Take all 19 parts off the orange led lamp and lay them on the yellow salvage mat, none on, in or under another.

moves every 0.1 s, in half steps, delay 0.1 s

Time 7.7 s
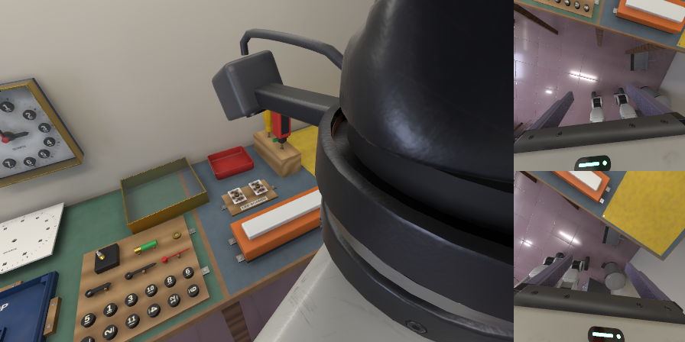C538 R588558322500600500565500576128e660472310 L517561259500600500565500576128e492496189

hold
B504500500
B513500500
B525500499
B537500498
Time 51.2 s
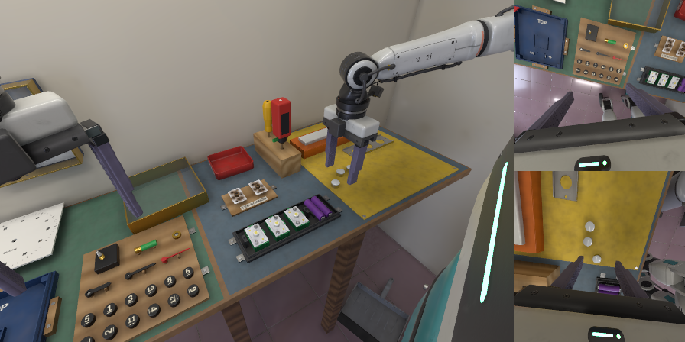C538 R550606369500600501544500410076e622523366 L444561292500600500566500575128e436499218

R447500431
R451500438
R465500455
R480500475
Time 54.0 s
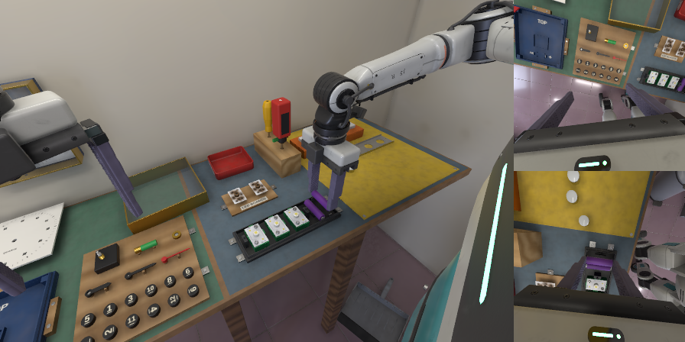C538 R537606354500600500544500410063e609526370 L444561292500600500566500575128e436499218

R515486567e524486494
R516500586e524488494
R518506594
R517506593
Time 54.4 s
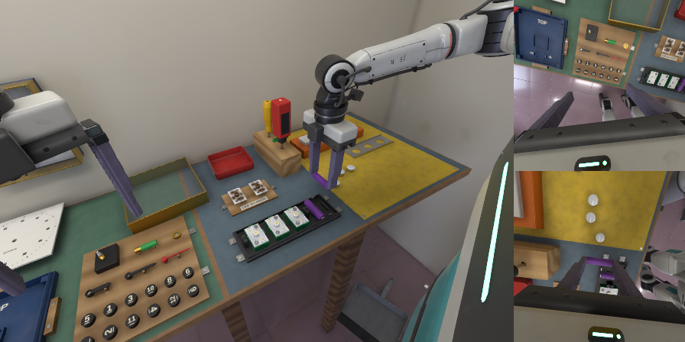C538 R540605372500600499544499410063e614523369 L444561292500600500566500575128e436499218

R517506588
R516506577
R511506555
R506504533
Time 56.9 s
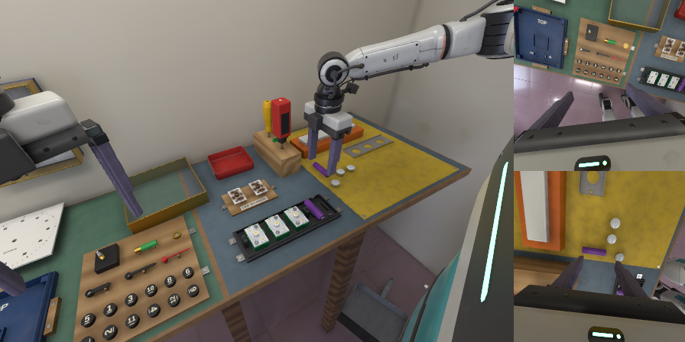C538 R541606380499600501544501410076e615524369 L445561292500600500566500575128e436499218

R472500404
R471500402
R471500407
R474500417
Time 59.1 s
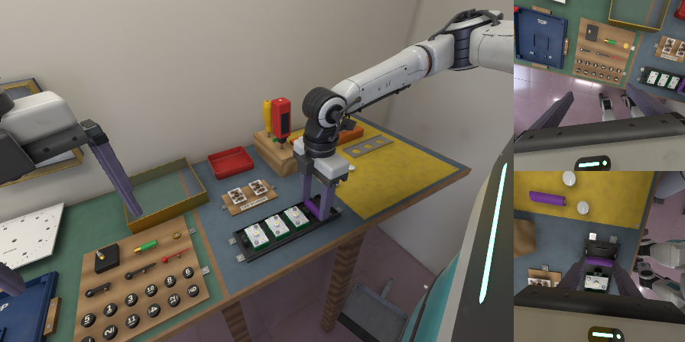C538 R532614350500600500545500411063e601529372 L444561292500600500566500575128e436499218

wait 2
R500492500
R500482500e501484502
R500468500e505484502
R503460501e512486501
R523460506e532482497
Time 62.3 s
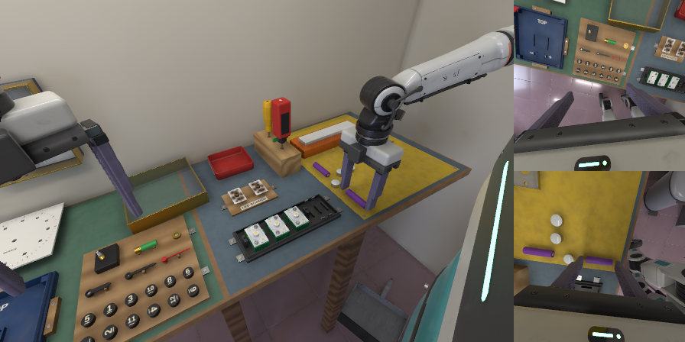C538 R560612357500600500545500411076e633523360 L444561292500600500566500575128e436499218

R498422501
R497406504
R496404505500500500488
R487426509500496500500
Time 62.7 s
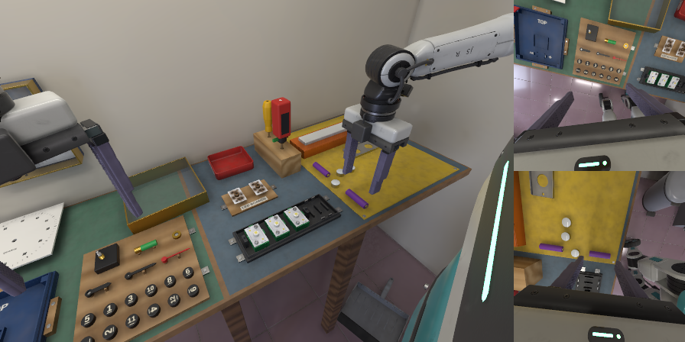C538 R560592358499600500545500411076e635520359 L444561292500600500566500575128e436499218

R479452516501490497500
R478474518503478496500
R481486519505468497500
R479492520508464498500
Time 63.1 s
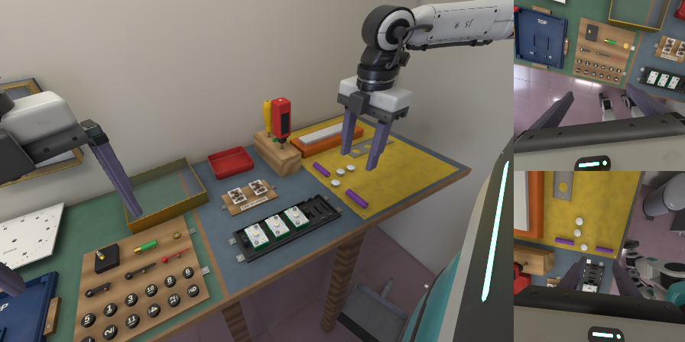C538 R556585361501600502556501417064e630520362 L444561292500600500566500575128e436499218

R475496522508462498500
R472498524506462499500e475492513 Le500502500
R470500525506464499500
R469498528506464499500
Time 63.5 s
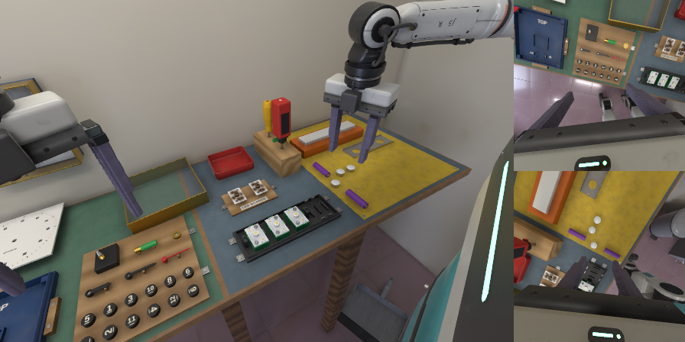C538 R550584366501600507577504436064e624519365 L444561292500600500566500575128e436499218

R469500528508464498500
R468500526508464498500
R468500526506464499500
R468500526506464499500
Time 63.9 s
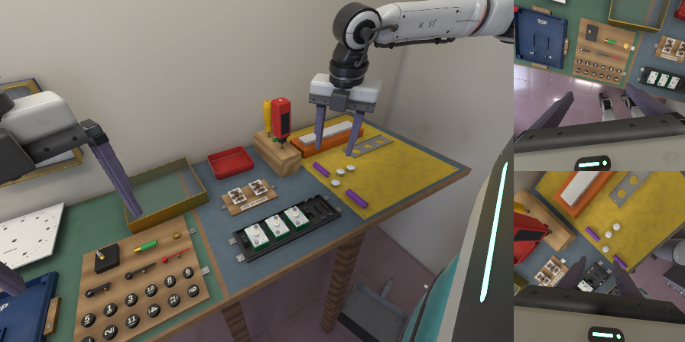C538 R543584372500599512592505460064e618519368 L444561292500600500566500575128e436499218

R469500528508464498500
R467500527508464498500
R467500527506462499500
R467500527506462499500
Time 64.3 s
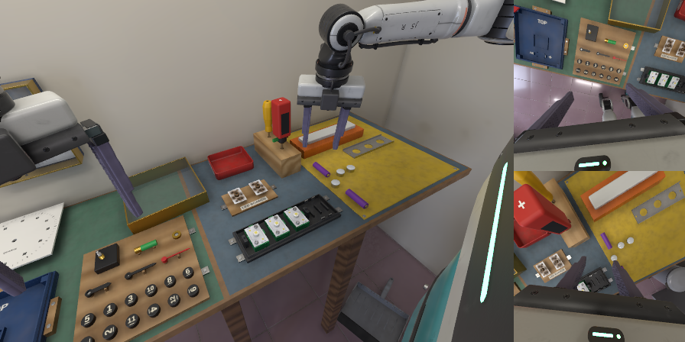C538 R535584379497598517600505492064e613519370 L444561292500600500566500575128e436499218

R468500526508464498500
R467500527508464498500
R467500527506464499500
R468500526506464499500
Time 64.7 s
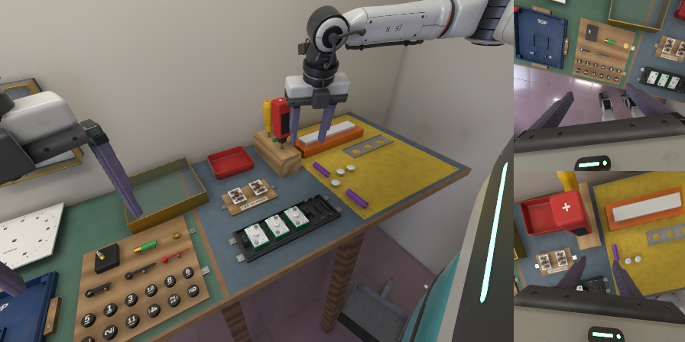C538 R529584384494598521599503516064e608519371 L444561292500600500566500575128e436499218

R468498526506464499500e483492502
R471498522506468499500
R475498518506474499500
R488502511504484498500
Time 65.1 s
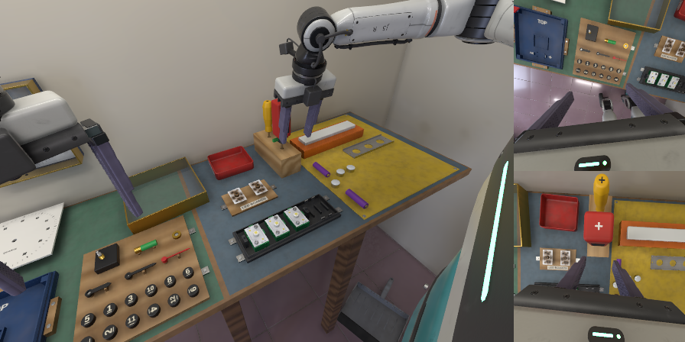C538 R522584390489597523590500543064e605518372 L444561292500600500566500575128e436499218

hold
R500500500
hold
hold
hold
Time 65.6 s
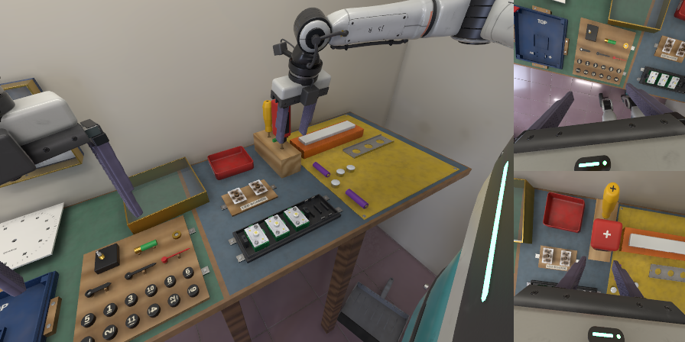C538 R521584390489597523589500545064e604518372 L444561292500600500566500575128e436499218

R495500512
R487500527
R478500543
R471500556
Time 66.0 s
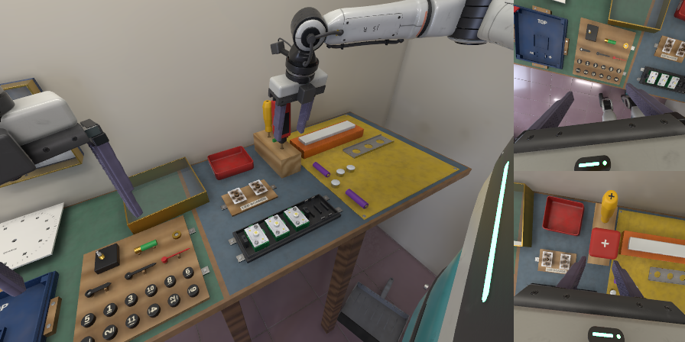C538 R518584397489597523589500545064e601518372 L444561292500600500566500575128e436499218

R476500549
R484500533501500502500
R491498516
hold
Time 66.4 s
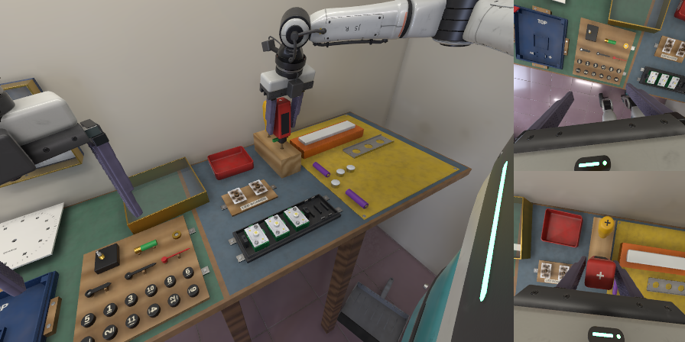C538 R515584404488597522589500545064e596519373 L444561292500600500566500575128e436499218

hold
R500500500500500500460
R501500502500500500460
R500500500500500500460
R500500500
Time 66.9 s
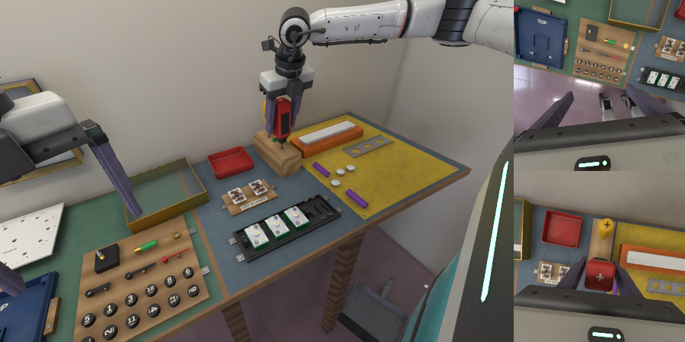C538 R515584404488597523589500545051e596519373 L444561292500600500566500575128e436499218

R500500500500500500460
R500500500500500500490
R500500500500500500490
R500500500500500500490
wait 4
R500490500
R500476500
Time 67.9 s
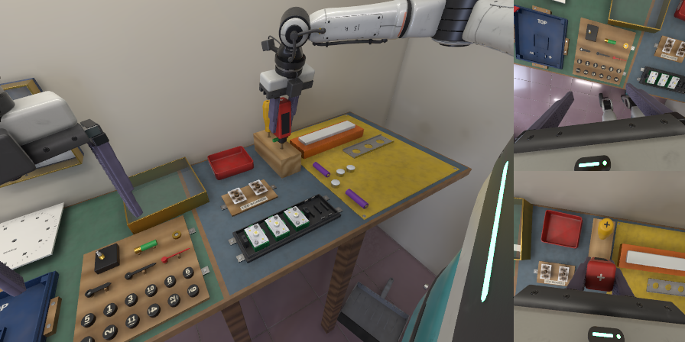C538 R515584404489597523589500545042e596519373 L444561292500600500566500575128e436499218

R498454501
R499436498
R499426498
R499428494
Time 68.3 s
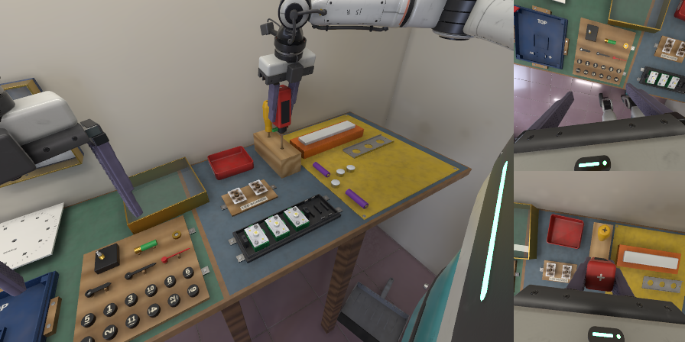C538 R515571404488597523589500545042e596515373 L444561292500600500566500575128e436499218

R502442465
R504458435
R507476415
R507492406e512490498
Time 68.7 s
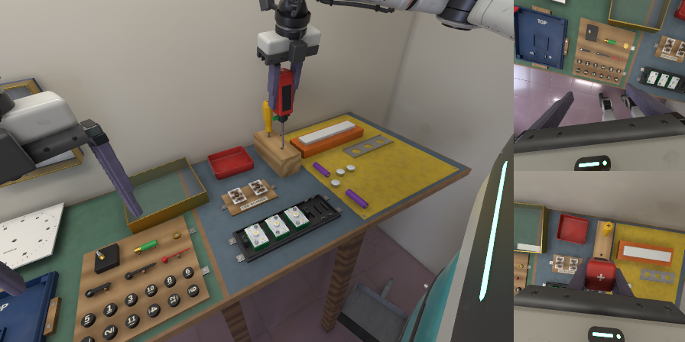C538 R516562389488597523589500545042e597511372 L444561292500600500566500575128e436499218

R508500405e504490498
R508500403e497492499
R507498401
R508500403
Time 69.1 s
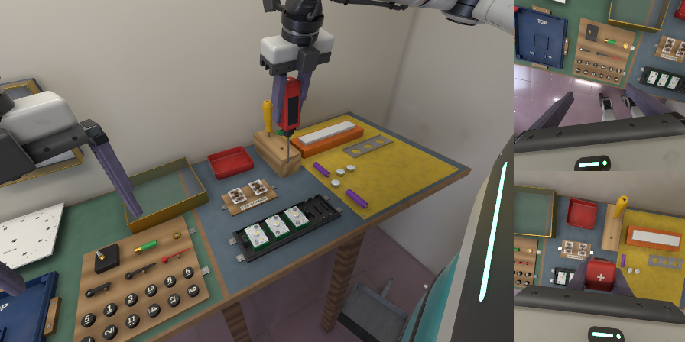C538 R517562368488596524589500545042e597510372 L444561292500600500566500575128e436499218

R507512406
R504528414
R504548439
R503562467
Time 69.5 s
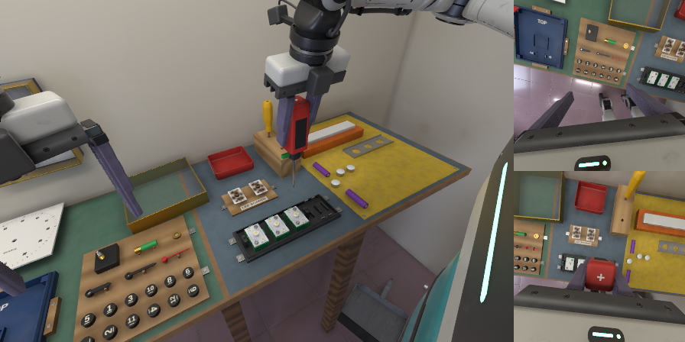C538 R518568353488596524589500545042e592511372 L444561292500600500566500575128e436499218

R502550487
R500530496
R499512498
hold
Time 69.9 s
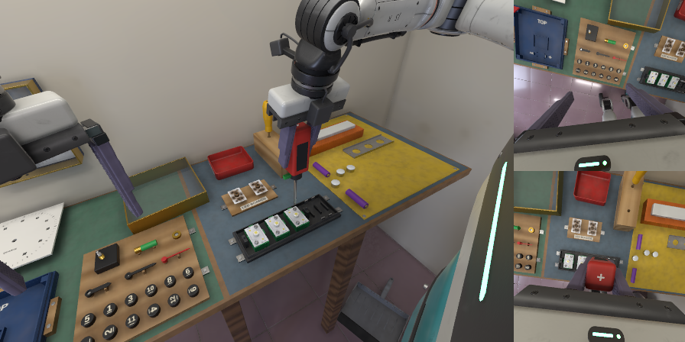C538 R518576351488597523589500545042e591514373 L444561292500600500566500575128e436499218

hold
R501508502
R500518500
R502524499
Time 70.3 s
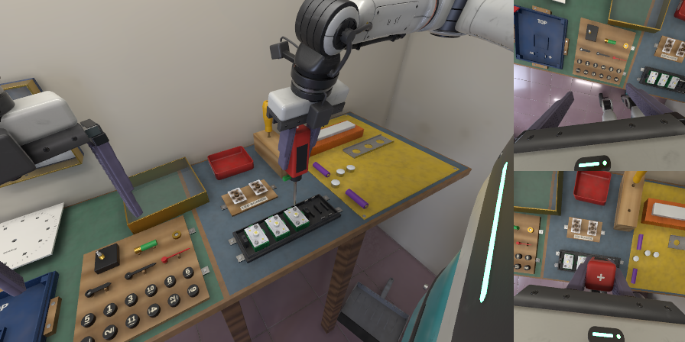C538 R518579351488597523589500545042e591515373 L444561292500600500566500575128e436499218

R502522499
R501512497
R500512500
R500512500
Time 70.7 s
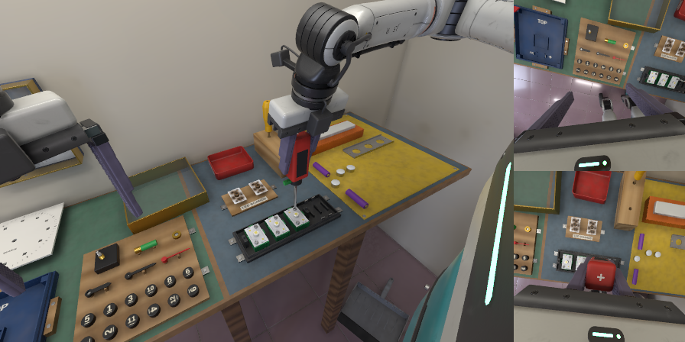C538 R518580351488597523589500545042e591516373 L445561292500600500566500575128e436499218

hold
hold
hold
R500512500
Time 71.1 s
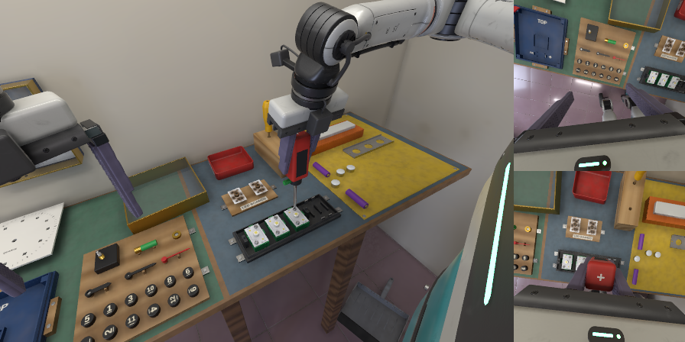C538 R518580351488597523589500545042e591516373 L445561292500600500566500575128e436499218

hold
R500512500
hold
R500512500
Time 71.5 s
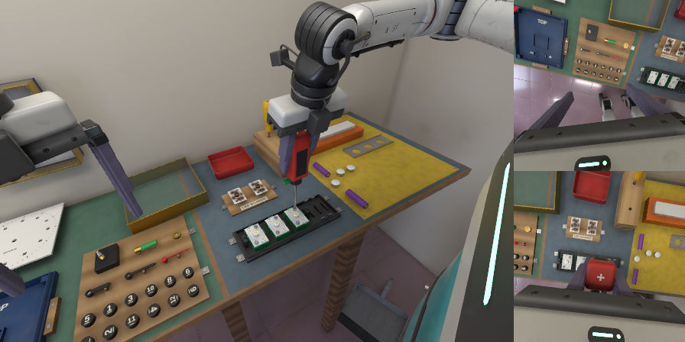C538 R518580351489597523589500545042e591516373 L445561292500600500566500575128e436499218

hold
R500512500
hold
hold
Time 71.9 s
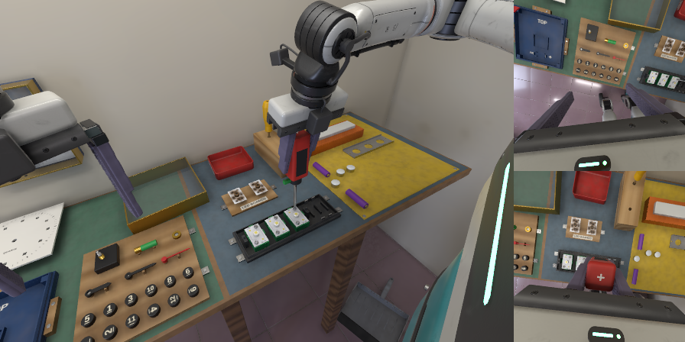C538 R518579351489597523589500545042e591516373 L445561292500600500566500575128e436499218

hold
R500512500
Re502496499
hold
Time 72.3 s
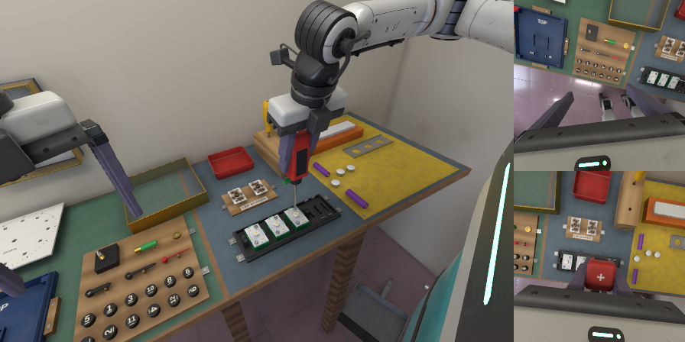C538 R518579351489597523589500545042e591515373 L445561292500600500566500575128e436499218

hold
hold
R500512500
hold
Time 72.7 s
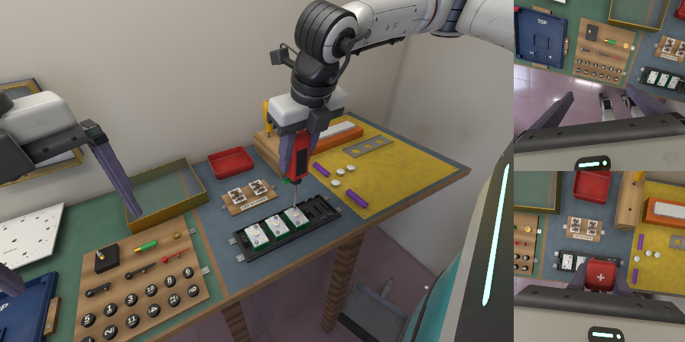C538 R518579351488597523589500545042e591515373 L445561292500600500566500575128e436499218

hold
hold
hold
hold
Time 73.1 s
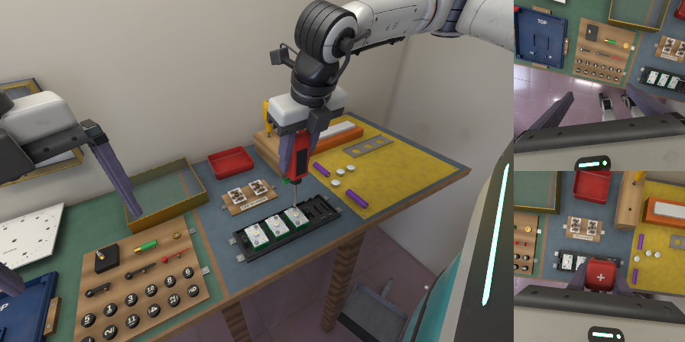C538 R518579351489597523589500545042e591515373 L445561292500600500566500575128e436499218

hold
hold
R500498500
R500486496
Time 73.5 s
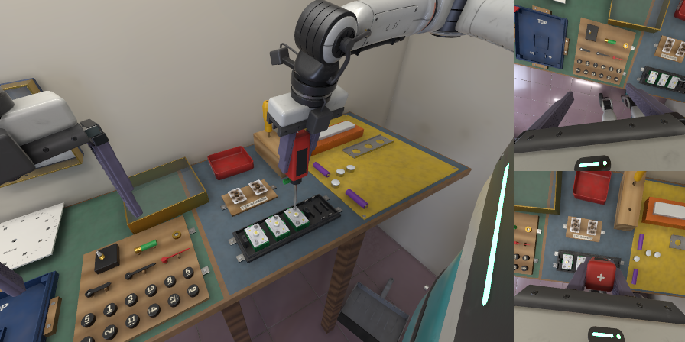C538 R518579351489597523589500545042e591514373 L445561292500600500566500575128e436499218

R501478477
R502482453
R502494449
R503504458
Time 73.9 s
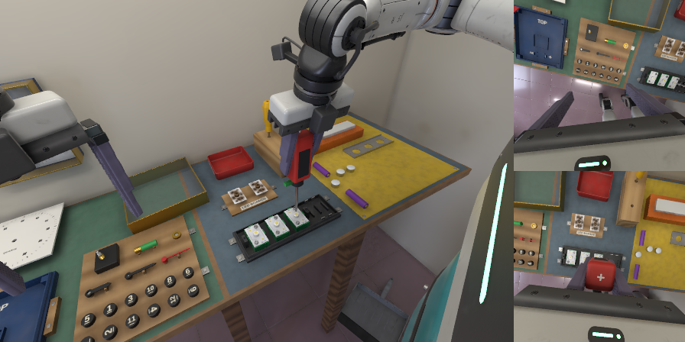C538 R519577342488597523589500545042e587513372 L444561292500600500566500575128e436499218

R501510477
R502514492500500500500
R502520499
R500520500
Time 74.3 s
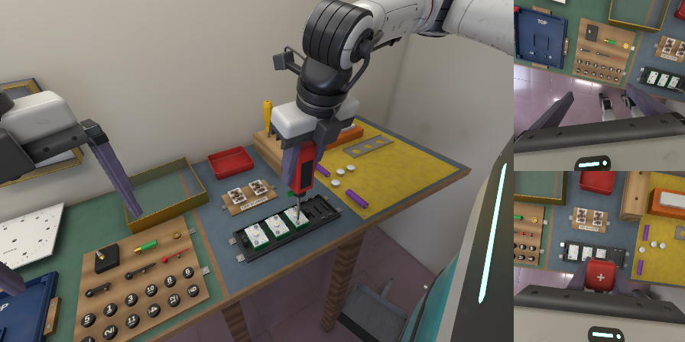C538 R519580340488597523589500545042e585514373 L444561292500600500566500575128e436499218

R500512500
hold
hold
hold
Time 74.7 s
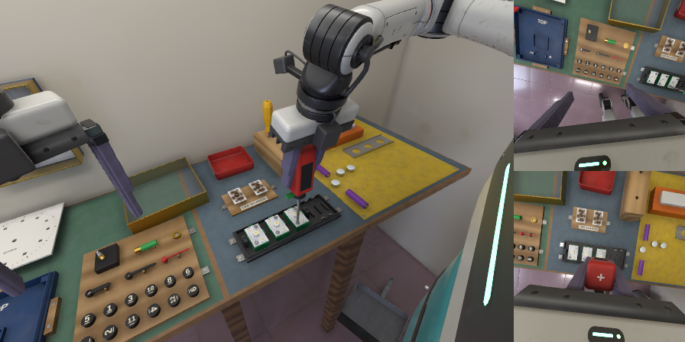C538 R519580340488596523589500545042e585514372 L445561292500600500566500575128e436499218

hold
hold
hold
hold
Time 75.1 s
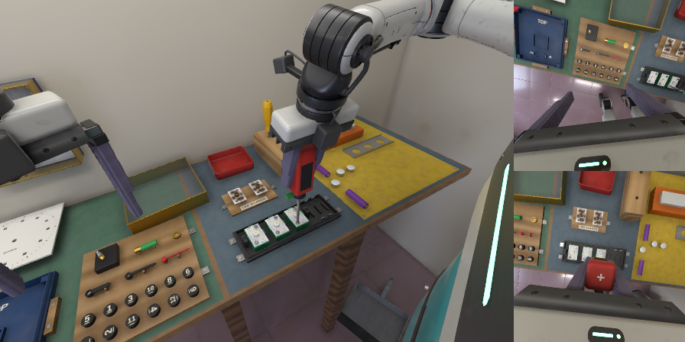C538 R519580340488596523589500545042e584514372 L445561292500600500566500575128e436499218

hold
hold
hold
R500510500
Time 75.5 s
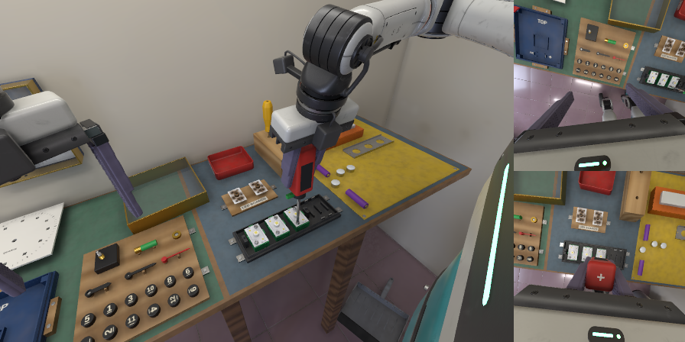C538 R519580340488596524589500545042e584514372 L445561292500600500566500575128e436499218

hold
hold
hold
hold
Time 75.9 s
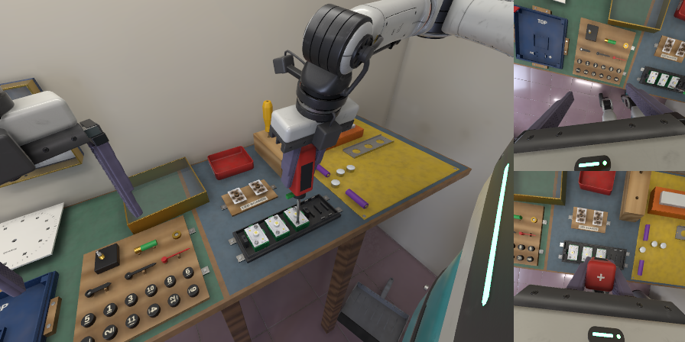C538 R519580340488596524589500545042e584514372 L445561292500600500566500575128e436499218

R499510503
hold
hold
R500510500
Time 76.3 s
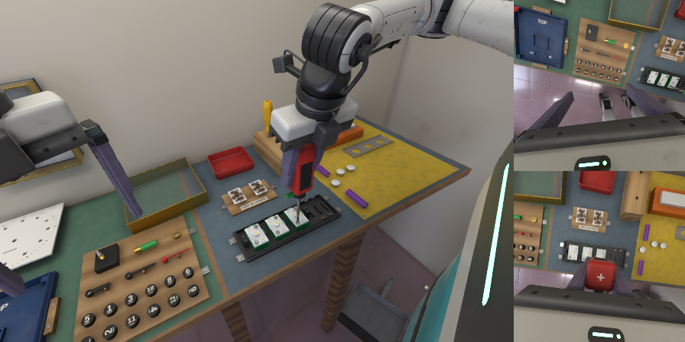C538 R519579340489597523589500545042e584514372 L445561292500600500566500575128e436499218

hold
hold
hold
hold
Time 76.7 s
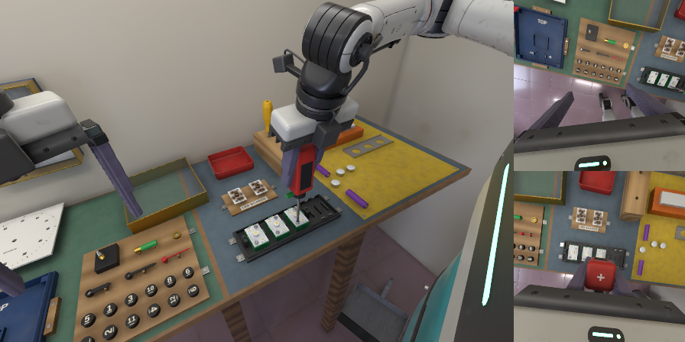C538 R519579340488597524589500545042e584514372 L445561292500600500566500575128e436499218

hold
R500498500
R496484502
R471478513
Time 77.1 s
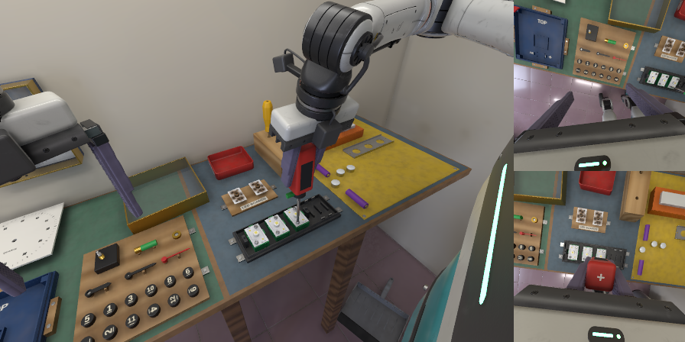C538 R518578340488597523589500545042e584514372 L444561292500600500566500575128e436499218

R448482521
R441494522
R450504517
R472510511
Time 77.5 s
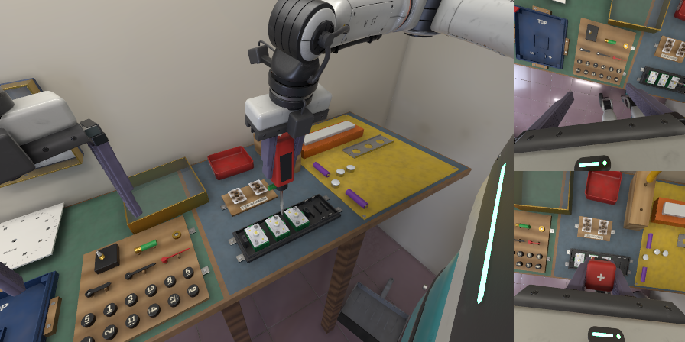C538 R507577345489597523589500545042e577513371 L444561292500600500566500575128e436499218

R490512503
R499518498
R502520499
R502512499
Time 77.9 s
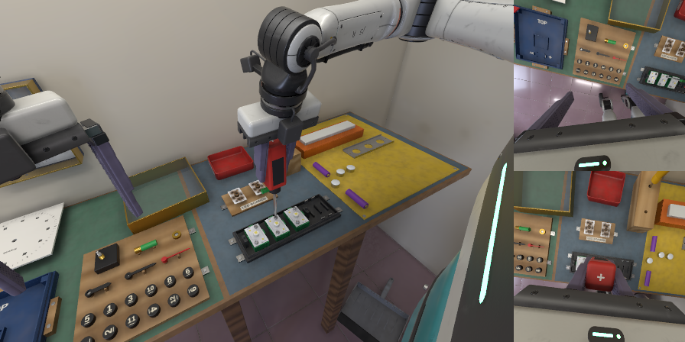C538 R506580345489597523589500545042e576515371 L445561292500600500566500575128e436499218

R500512500
hold
hold
hold
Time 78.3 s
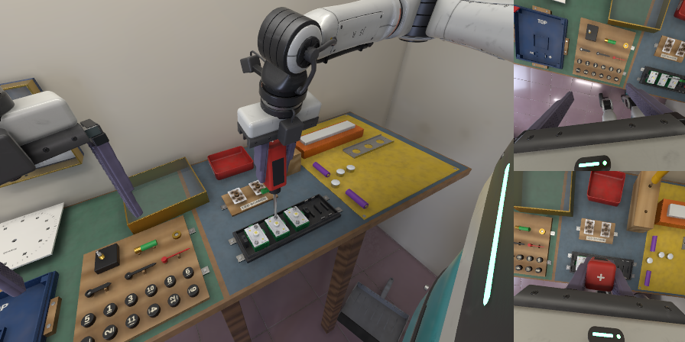C538 R506580345489597523589500545042e576515371 L445561292500600500566500575128e436499218

hold
hold
hold
R501512502
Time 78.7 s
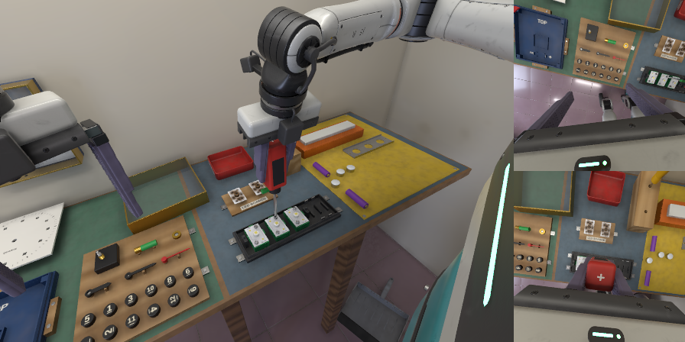C538 R506580345489597523589500545042e576515371 L445561292500600500566500575128e436499218

hold
hold
hold
R500512500
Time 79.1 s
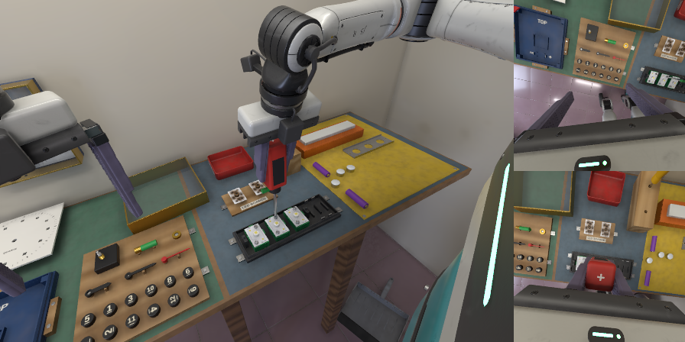C538 R506579345488597523589500545042e576515371 L445561292500600500566500575128e436499218

hold
hold
hold
hold
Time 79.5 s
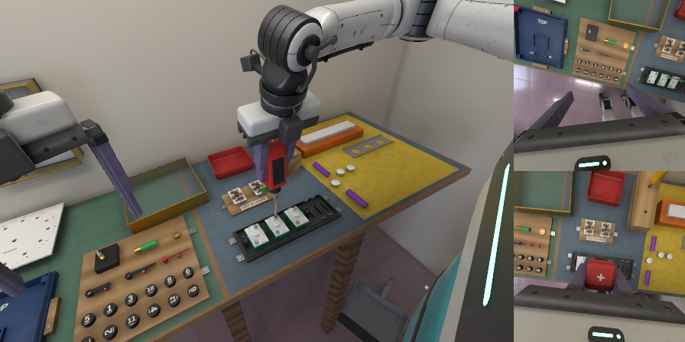C538 R506579345488597523589500545042e576515371 L445561292500600500566500575128e436499218

R501512502
hold
hold
hold
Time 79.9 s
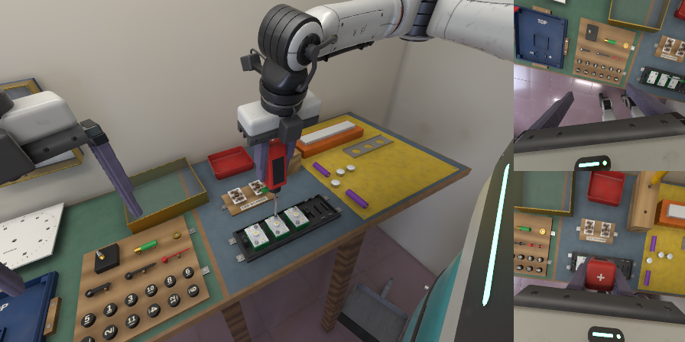C538 R506579345488597523589500545042e576515371 L445561292500600500566500575128e436499218

hold
R500512500
hold
hold
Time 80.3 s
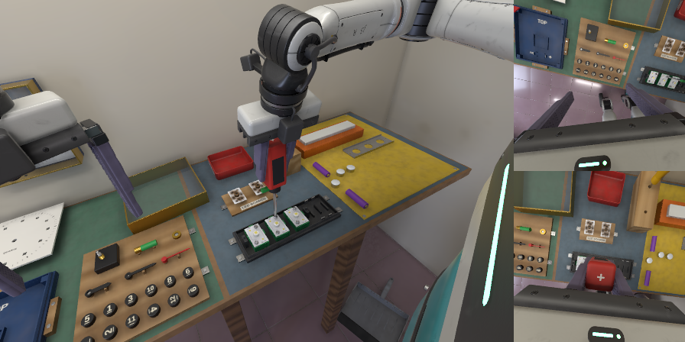C538 R506579345488597523589500545042e576515371 L445561292500600500566500575128e436499218

hold
R501498502
R501486497
R501478477e489482497
